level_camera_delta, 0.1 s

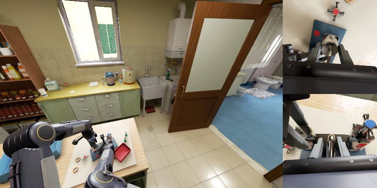R -321 746 461, -53 61 59, 74 0 67, 34. L -376 720 436, 0 100 0, -74 0 67, 43. Base. Camera 823, 0 50 86, 100 0 0

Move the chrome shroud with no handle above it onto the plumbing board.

R505519499497501497500 L500497500500500500490 B500500500
